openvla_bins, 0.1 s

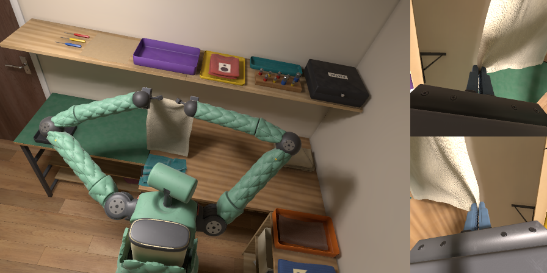R -65 -182 1572, 0 -19 98, 18 -97 -19, 4. L -322 -228 1562, 0 -19 98, -18 97 19, 4. Base. Camera 1547, 15 -67 -73

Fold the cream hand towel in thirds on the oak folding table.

128 128 128 128 128 128 3 128 128 128 128 128 128 7 128 128 128
